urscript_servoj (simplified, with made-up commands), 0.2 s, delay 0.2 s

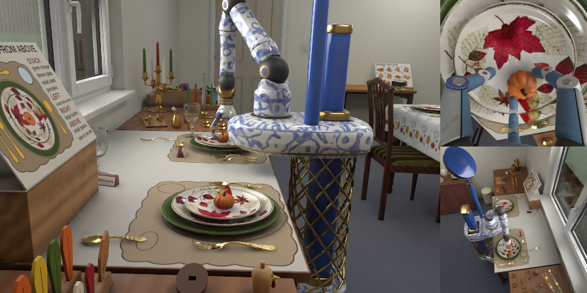R joints 48 36 -9 137 39 9 -42, 230 -253 44, 0 0 -100, 62 -78 0, 71, tips 0 -43 147, 38 22 147, -38 22 147. Torso joints 560. Base. Camera 268 1506 457, -1 -97 -25, -100 0 2
servoj([0.8308, 0.6306, -0.1619, 2.3905, 0.6733, 0.1577, -0.7324])
rq_move(128)
set_thumb([0.000, -0.043, 0.147])
set_index([0.038, 0.022, 0.147])
set_middle([-0.038, 0.022, 0.147])
set_torso([0.560])
set_base([0.000, 0.000, 0.0000])

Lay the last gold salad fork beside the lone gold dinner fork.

servoj([0.6294, 0.4710, -0.3861, 2.4102, 0.5534, 0.3367, -0.6078])
rq_move(127)
set_index([0.037, 0.022, 0.147])
set_middle([-0.037, 0.022, 0.147])
set_base([0.000, 0.000, 0.0002])
